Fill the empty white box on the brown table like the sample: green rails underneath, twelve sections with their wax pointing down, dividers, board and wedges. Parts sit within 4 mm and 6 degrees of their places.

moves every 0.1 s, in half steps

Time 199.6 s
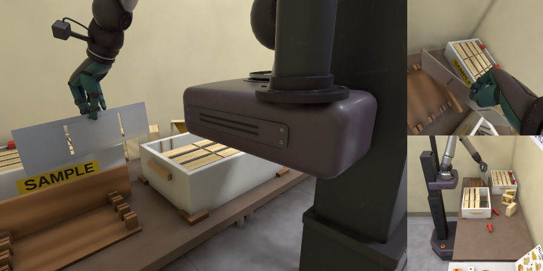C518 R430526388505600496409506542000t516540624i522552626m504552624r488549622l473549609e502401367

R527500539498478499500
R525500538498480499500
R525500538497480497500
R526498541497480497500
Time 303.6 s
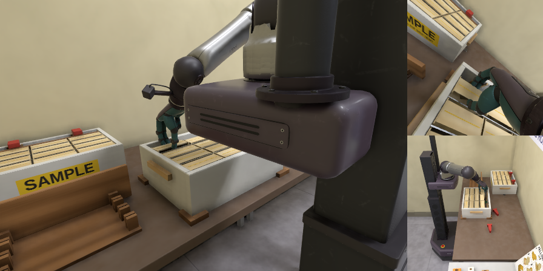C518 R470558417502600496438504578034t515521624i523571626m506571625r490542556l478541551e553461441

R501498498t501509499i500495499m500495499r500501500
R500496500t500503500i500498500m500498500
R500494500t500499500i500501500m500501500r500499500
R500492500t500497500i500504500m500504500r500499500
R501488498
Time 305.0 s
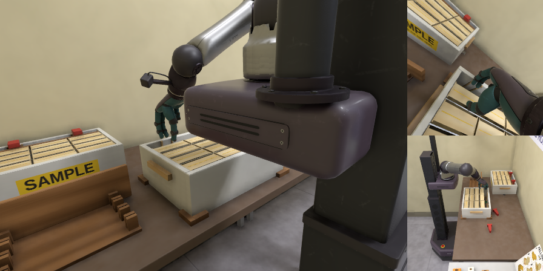C518 R470551417502600496438504578043t515518624i524576626m506575626r490540565l479539558e554455439

Rt500499500i500501500m500501500
Rt500493501i500509501m500505500r500500503l500500501
Rt500483501i499516501m499515501r499502526l501497514
Rt500475499i498524499m498523501r497527551l499508538
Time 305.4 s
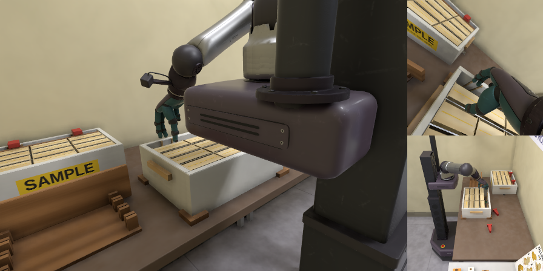C518 R470551417502600496438504578065t515506626i523589627m506585626r490538582l480536567e554455439

Rt501477498i498521498m498524500r497556551l495541548
Rm498517499r499557529l491561530
Rr500537506l494552507
Rm500503499r500517498l499526494
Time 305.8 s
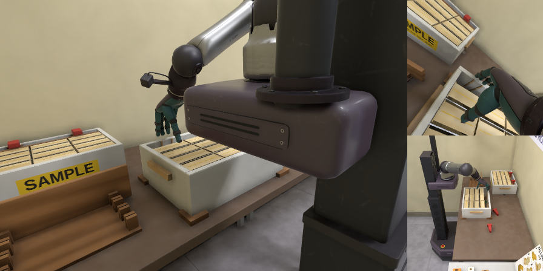C518 R470551417502600496438504578096t516488623i521604625m504606626r488599623l472596606e554455439

Rr500510498l501510496
Rl500505497
hold
R497498495t499512502i500493501m500493500r500493500l500497502
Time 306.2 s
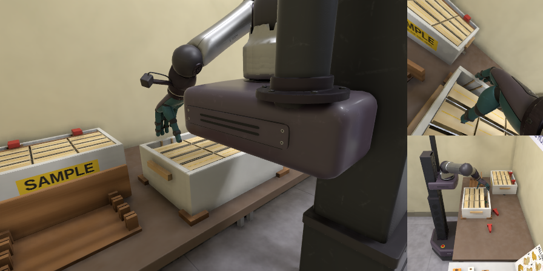C518 R470551417502600496438504578096t516488623i521604625m504606625r488606622l473600604e554455439

R477496478500498500500t499517502i500488501m500488500r500488500l500489505
R450494457500496500500m500488500r500489500l500489504e426516518
R418494432502494501500t500510499i500495498m500488500r500489500l500490503e381528524
R397494414503492503500t500509499i500494499m500488500r500489500l500489501e342536517
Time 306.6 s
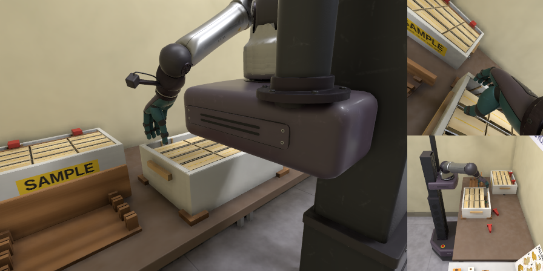C518 R460550410502600497436504577069t515506625i521591626m504591625r488591622l472588609e544458441

R384496402503490503500t500511500i500490500m500488500r500489500l500487500e322536505
R379498396503488503500t500513500i500488500m500488500r500489500l500488500e316536487
R377498394503488503500t500511500i500489500m500488500r500488500l500489500e322534468
R376500393503490503500t500509500i500488500m500488500r500488500l500495500e329534453
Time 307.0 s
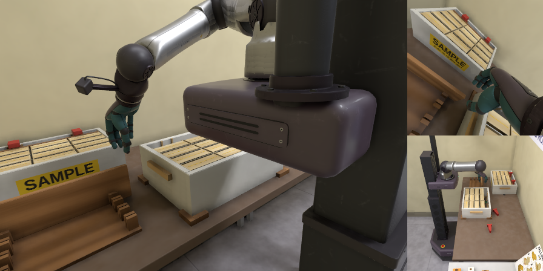C518 R439550393501600499431502573040t515520624i521577626m504575625r488576622l472572609e513464441

R377504394503490503500t500498500i500498500m500499500r500494500l501500500e340534441
R378510397t501504499i500496499m500499499r500494500l500499500e352536433
R385520404t500503500i500494500m500496500l500498500e369540429
R399530413502498501500i500495500m500495500e387542429
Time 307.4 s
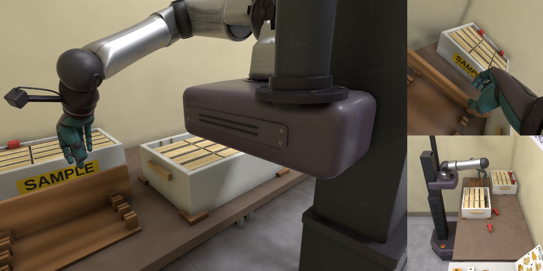C518 R417553376501600500429501570031t515524624i521570626m504570625r488569622l472571609e487470430

R426540436t500503500i500496500m500496500
R456542459t500503500m500499500
R480530483t501508498i500496499m500498499
Rt500502500i500498500m500499500
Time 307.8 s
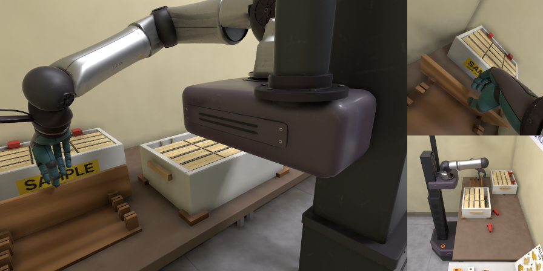C518 R409559369501600500428500570022t516529624i521566625m504568625r488568622l472570609e475476422

Rt500499500i500501500
R503500500
Ri500501500
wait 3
R504496501
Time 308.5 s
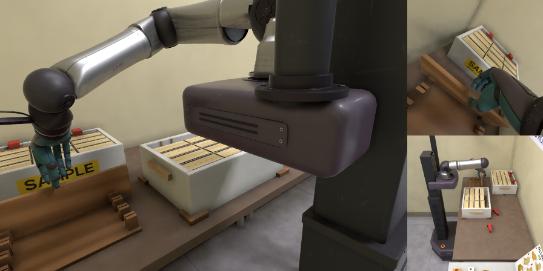C518 R409559369500600500428500570025t515527624i521567625m504567625r488568622l472570609e475476422

hold
hold
hold
R503518500t500504500i500496500m500495500r500494500l500495500
R503534500499498502500
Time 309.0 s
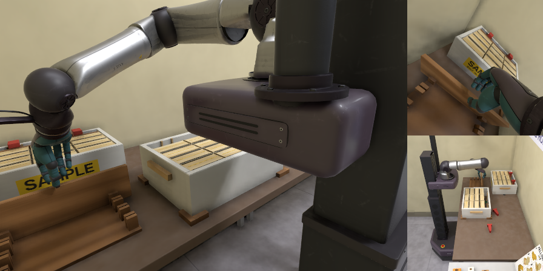C518 R409560369500600500428500570024t515527624i521566625m504566625r488567622l472569609e475476422

R503534500i500496500m500495500r500494500l500495500
R503518500t500503500i500496500m500495500r500494500l500495500
R503504500500500500500t500503500i500496500m500495500r500494500l500495500
Ri500495500m500495500r500494500l500495500
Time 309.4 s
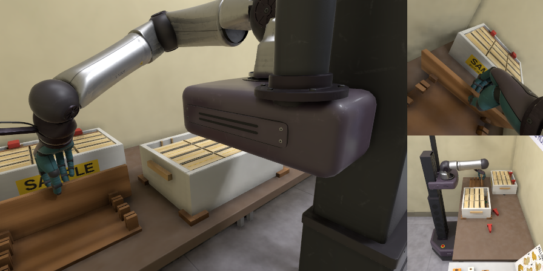C518 R409564369500600500428500569013t515532624i521561625m504559625r488559622l472562609e474478421

Rt500503500i500495500m500495500r500494500l500495500
Rt499503500i500495500m500495500r500494500l500495500
Rt499500500i500499500m499500500r500497499l500495500
Rt500508497i499496498m500499498
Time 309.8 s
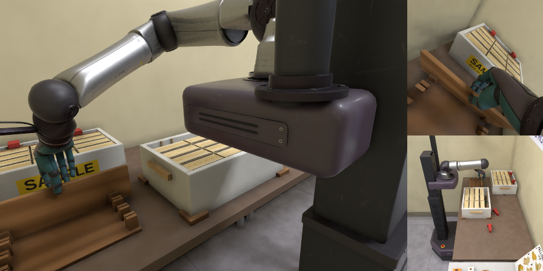C518 R409564369500600500428500569009t515532625i521558626m504556626r488553622l472556609e474478421

Rt502517494i499492497m500497498r500498499
Rt502523491i499488495m500494497r500497499
Rt502521492
Rt502521492i499488495r501496498l500499500
hold
Rm501494498
R503482500e505500504
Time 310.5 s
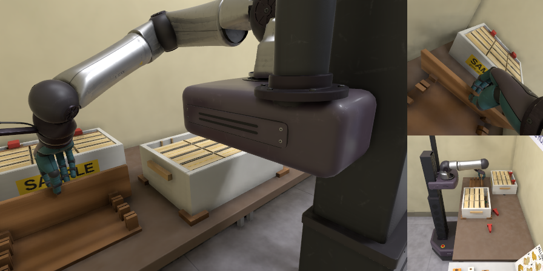C518 R409564369500600500428500569006t515535624i520557625m503555625r488553622l472553609e474478421

R503452500
R501412498
R501374498e518430507
R510354506e532420515
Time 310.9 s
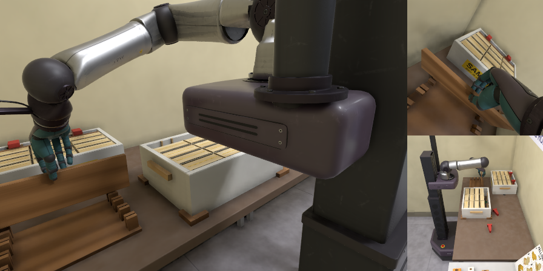C518 R409552369500600500428500569006t516535624i520557625m504555625r488552621l472553609e476472423

R523348520e550420525
R550368543t501521492i500487495r500499500
R580402572
R605440593e637456568
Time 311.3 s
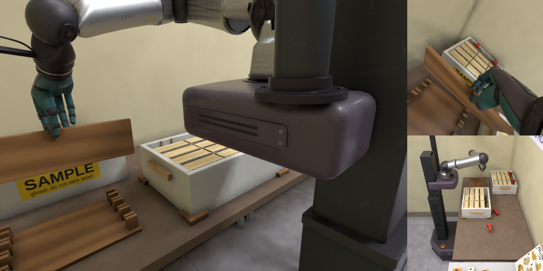C518 R416530375500600500428500569006t516535624i520558625m504555625r488552622l472553609e488459429

R617470606501498498500e660476572
R623488609e675484561
R624496610t500520492r500497499e688488546
R624498610503498497500e699494532
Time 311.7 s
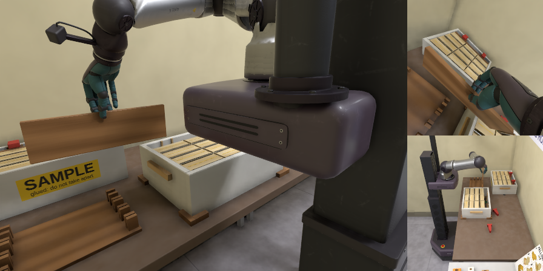C518 R436526394500600500427500569006t516535624i521558625m504555625r487552622l472553609e518455439

R624498610e706500512
R624498610503498497500e713506491
R624498610e716508467
R623498611501498498500e713510443
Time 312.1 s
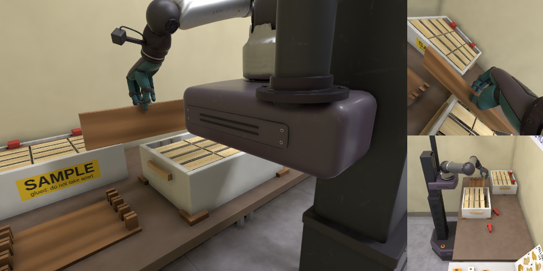C518 R457526413501600501426500568006t516535624i521558625m504555625r487552622l472553609e554456439

R623498611501498498500e700512421
R620502609e680514407
R615506602501500498500e652518404
R596516585e613524421
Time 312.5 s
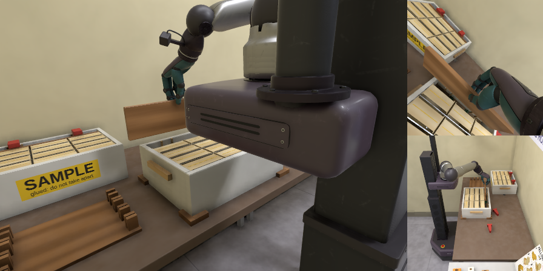C518 R478527432502600502426500567006t516535624i521558625m504555625r487552622l472553609e586458425

R565530556e569526451
R535532530
R515522513t499520492
hold
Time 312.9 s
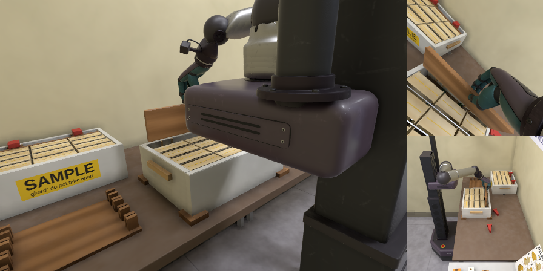C518 R487532440502600502426501567006t516535624i521558625m504555625r487552622l472553609e595462418

hold
hold
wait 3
R498498496
hold
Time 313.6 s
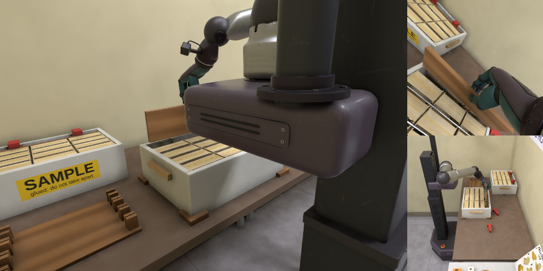C518 R487532440503600502426501567006t516535624i521558625m504555625r487552622l472553609e595462418

R498498496
hold
hold
hold
R500498500504496498500
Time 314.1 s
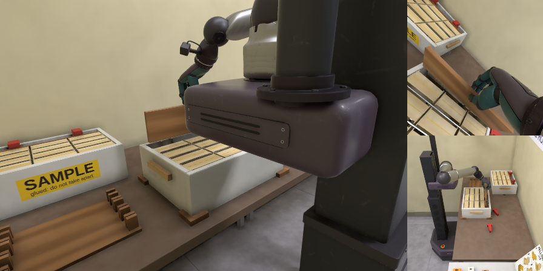C518 R487532439503600502426501567006t516535624i521558625m504555625r487552622l472553609e595462418

R499500502508492497500
Rt498520492m500494496r501497499
hold
hold
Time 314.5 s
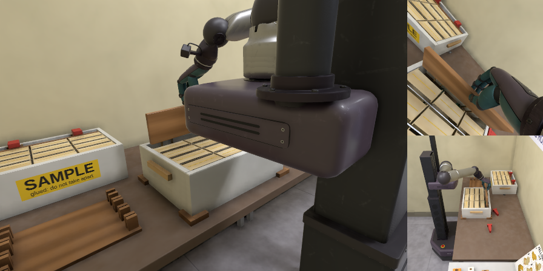C518 R487533440504600506424500565006t515535624i521558625m503555625r488552622l472553609e594462419

hold
R500506497
R498514496498502499500
R497518495
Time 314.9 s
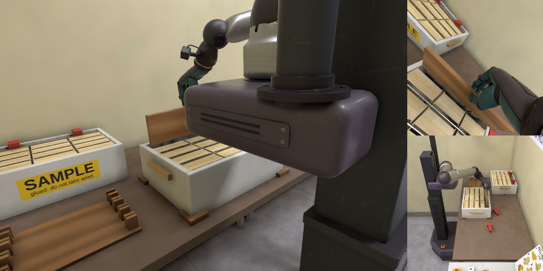C518 R487534440504600505424500565006t515535624i521558625m503555625r488552622l472553609e594462419

R494516495
R497518495
R500522497e499528507
R504536498499500502500e505538504
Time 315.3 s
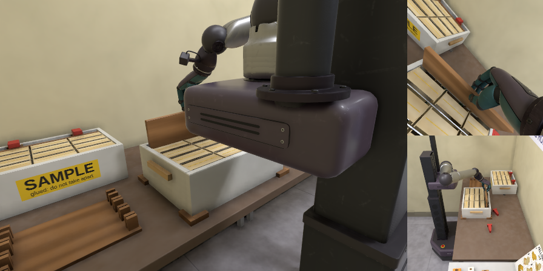C518 R486538439505600505424500565006t515535624i521558625m503555625r488552622l472553609e593465421

R504548501496500505500
R506560500
R505564497497500503500e506550502
R505562494496500499500e500548506
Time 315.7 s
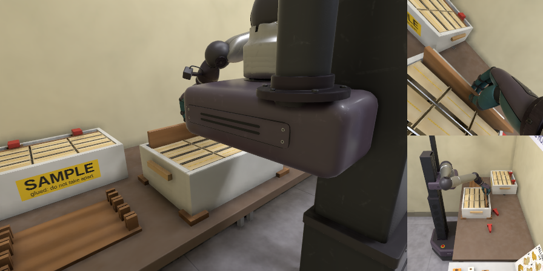C518 R487549439503600502424500565006t515535624i521558625m503555625r488552622l472553609e594473421

R505554494495500496500
R504538493495500496500m501495498r500496498
R504524493
R502512494498500499500
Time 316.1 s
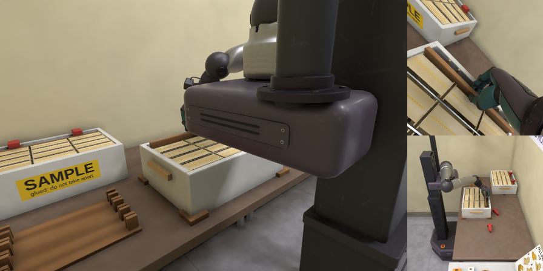C518 R488556439505600500424503565006t515535624i521558625m504555625r487552622l472553609e593478423

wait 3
Rt498515495i500490497m500496498r501497499
R501496498t499505498i500497499m500499499r500499500
Rt500499500i500501500m500501500r500501500l500501500
Rt500497500i500503500m500503500r500503500l500504500
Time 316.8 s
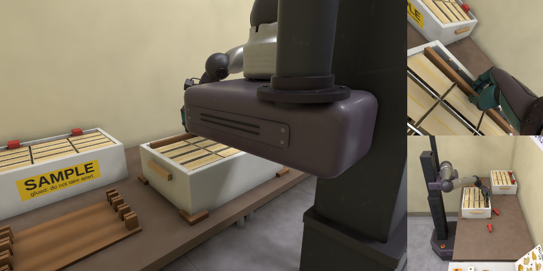C518 R488556439505600500424504565009t515533624i521559626m504556625r487552622l472553609e593478423

R500494497t500496500i500505500m500505500r500503499l500506500
R500494497t500495500i500506500m500509500r500514500l500512500
R500486497r500512500
R500480497l500508500
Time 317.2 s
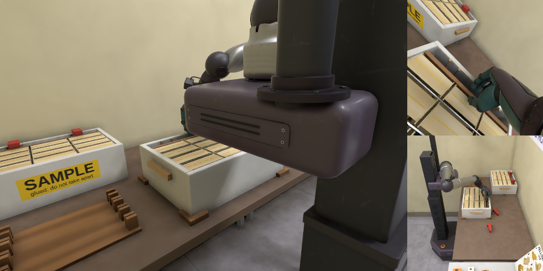C518 R488555438505600500424504565020t515529624i521565625m504564625r487564622l472564609e593477423

R500474497e500482497
R501474498t500500501e501484496
R501482498l501501500
hold
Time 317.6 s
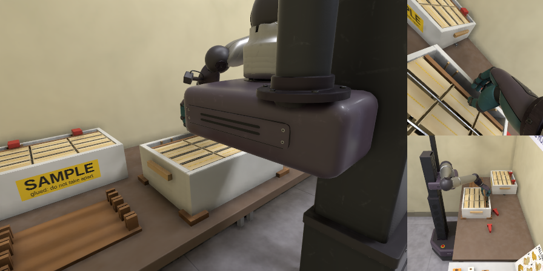C518 R488551438505600500424504565022t515528624i521565625m504566625r487566622l472568609e594474422

R500496497
hold
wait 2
Rt500499500i500502501m500499500
Rt499490501i499512502m500493496r501495497l500499500
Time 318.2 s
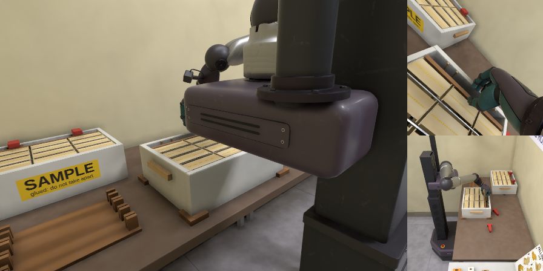C518 R488550438505600500424504565022t515528625i521566626m504565625r487566622l473568609e594474422

Rt499476502i497526502m501482478r502482485l503487495
Rt500466500i495532499m502480462r503473463l506473479
Rt501469497i496527496m503487462r502481454l506473461
Ri497515496m501497473r501493463l502486458
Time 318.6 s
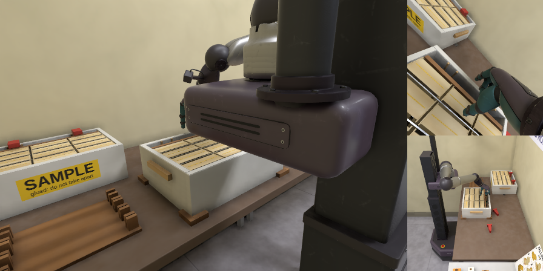C518 R488550438505600500424504565060t515496625i516599626m506544588r490539585l478541587e594474422

Rm500499490r500501482l501497476
Rm500500494r500501495l500501489
Rr500500498l500501497
R498498514500502500500t500501500l500501497
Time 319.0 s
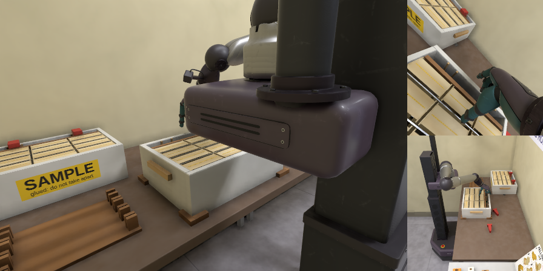C518 R488550438505600500424504565071t515488623i515605624m506544575r490540567l479539561e594474422

R494496540500504500500i500499500
R489496577502508501500e483496514
R484496610502512501500e476500522
R482498635502518501500i500501500e464506530
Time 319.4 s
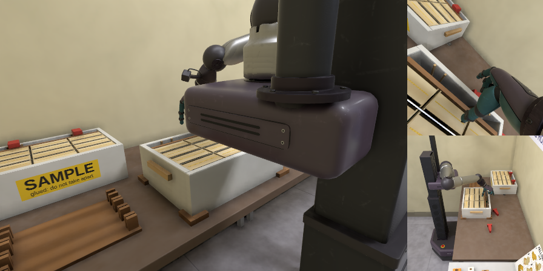C518 R486550449505600500427504568070t515489623i515604624m506544574r490540567l478539560e591473424

R478496648502520501500e456506536
R482498653502522501500e453508536
R486498654503522503500e452510535
R503498653503522503500e457512529
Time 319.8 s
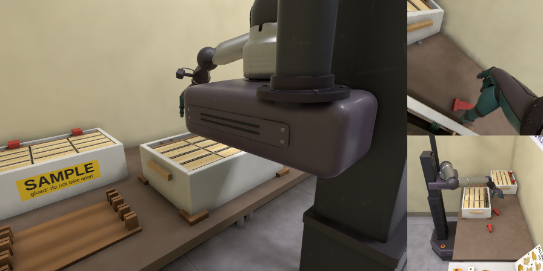C518 R483550476504600499436503577070t515489623i515605624m506544574r490540566l478539560e583474431

R525498648503520503500e470512519
R551498628503528503500e488508508
R568498593503542503500e500502500
R577498558502558501500e511500494
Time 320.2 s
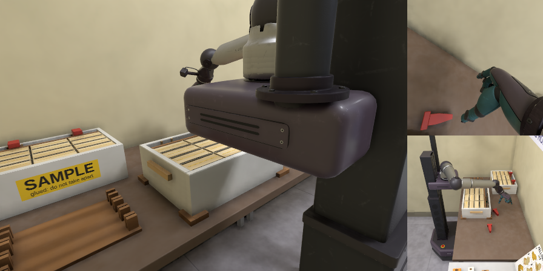C518 R490550499502600499449502586070t515489623i515605624m506544574r490540566l478539560e579475433

R578498533503566500500e511500494
R575498517503570500500
R571498506503570500500
R571498498503570500500
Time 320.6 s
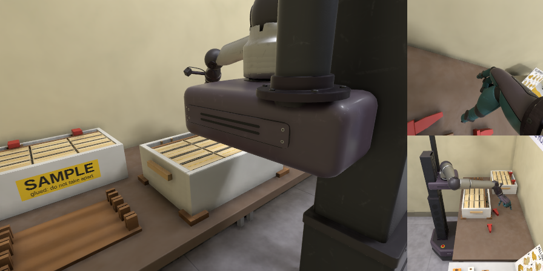C518 R503550503501600499487501599070t515489623i515605624m506544574r490540566l478539560e581475431

R569498493502568501500e507498495
R567498489502568501500e505504497
R567498487500570500500e500502500
R567500484500570500500e499506502
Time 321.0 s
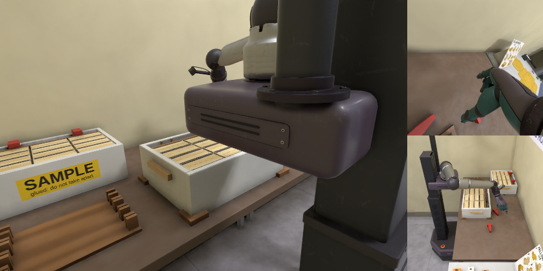C518 R515550502500600500528500596070t515489623i515605624m506544574r490540566l478539560e583475430

R570504483500570500500
R574508485500568500500
R578514483500568500500
R589528482501558498500e516520490
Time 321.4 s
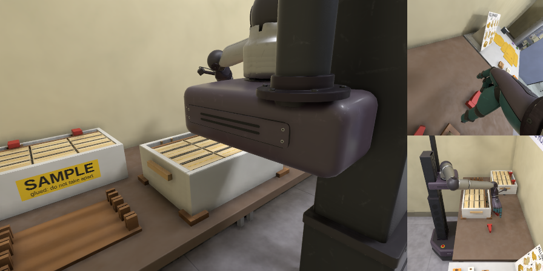C518 R527551500499600500564500577070t515489623i515605624m506544574r490540566l478539560e583476430

R603548478501538498500e539524473
R603574478e553538463
R586598479500506500500
R559600487
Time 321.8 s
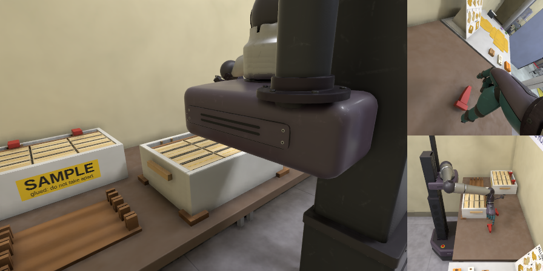C518 R544563496500600500576500565070t515489623i515605624m506544574r490540566l478539560e591481425

R531590492
R512562495e497536500
R503532497e496526502
hold
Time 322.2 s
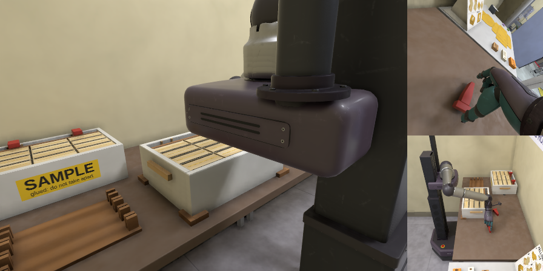C518 R548575496500600500577500564070t515489623i515605624m506544574r490540566l478539560e591488424

R500500497500500500500
hold
hold
R500516497
R498532499
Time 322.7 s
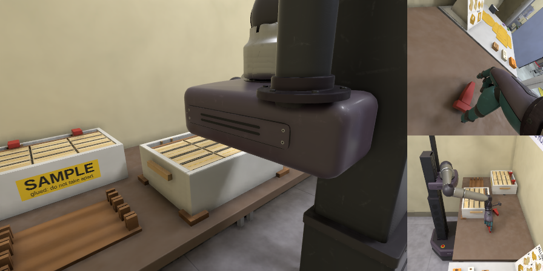C518 R548576496500600500577500564070t515489623i515605624m506544574r490540566l478539560e591489424

R498544499
R498540499
R500528497
R500512497500502500500
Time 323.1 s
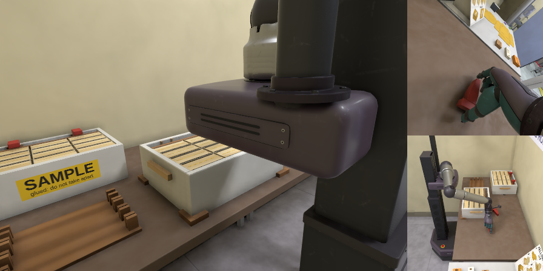C518 R548583496500600500576500564070t515489623i515605624m506544574r490540566l478539560e590492425

hold
R500498497
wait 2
R501498498501498498500t500510501i500495501
hold
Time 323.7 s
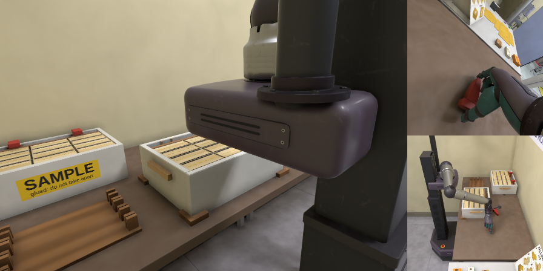C518 R548584496500600500577500564067t515491624i515604624m506544574r490540566l478539560e589493425

Ri500495501
R500498497t500506500i500493500
Rt500502500
Rt500505501i500497501
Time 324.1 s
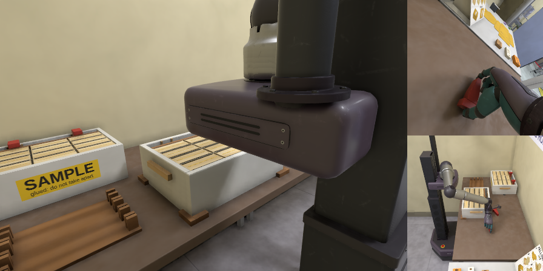C518 R548584496500600500576499564056t516499624i515597625m506544574r490540566l478539560e589492425

Rt500511501i500493502m500500498r500501498l500500498
Rt500518501i500487503m500500497r500500497l501500497
R503484500i500485502m500500497r500500497
R509460502i500485502m500500497r500500497l501501497e511482494
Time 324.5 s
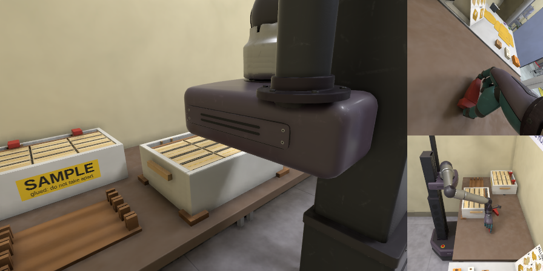C518 R548583496501600500576499564055t515500624i515597626m506544571r490540563l479539557e589492425

R527438515i501485502m500500497r500500497e519470487
R556430533m500500497r500500497l500500498e527462481
R586444553499500502500m500500497r500500497l500500498e527470478
R607470566e524484481
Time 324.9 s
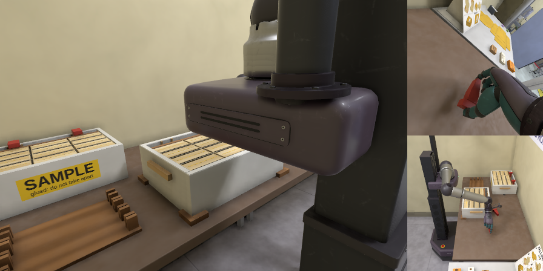C518 R559573502500600500577500564055t515500624i515597626m506544567r490540560l479540554e593487422

R602502562m500500497r500501497l500501498e515504486
R580532548
R549544529m500500497r500501498l500501498
R524546512
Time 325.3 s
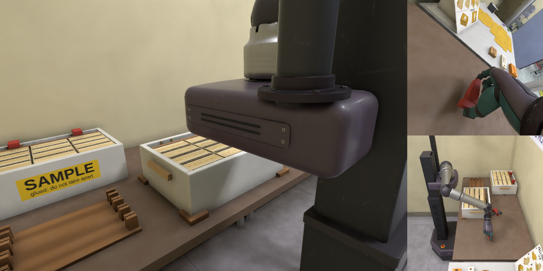C518 R572578510500600499577501564055t515500624i515597626m506544564r490541557l478541552e594489421

R507540504
R501532498t501517500m500501499r500501499l500501499
R500524497
R498514496
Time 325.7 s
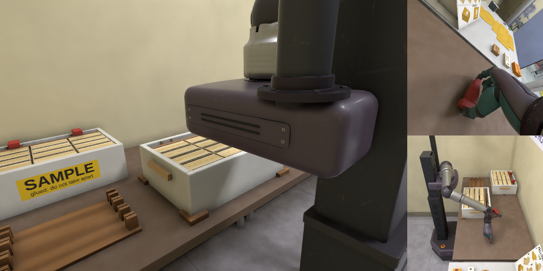C518 R572583511500600499577500564055t515500624i515597626m506545563r490542556l478542551e593492422

Rr499502499
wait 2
Rt501508501i500493501r500499500
R498498499t500499500i500499500
R498496499t500498500i500502500
R498492499t500496500i500504500
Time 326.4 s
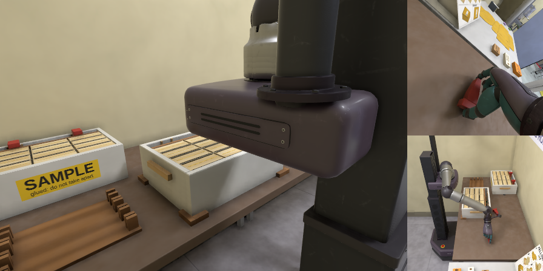C518 R572584511500600500577500564058t515498624i515598625m506545563r490542556l478542551e593493422

R500484497t500490499i500507499m500499503r500500502l500499502
R501476498t500490499i500506498m500500506r500499503
R501464498t500494499m500500506r500498507l501498505
R500460497i500501500m500500506r500499506l501497504e511482491
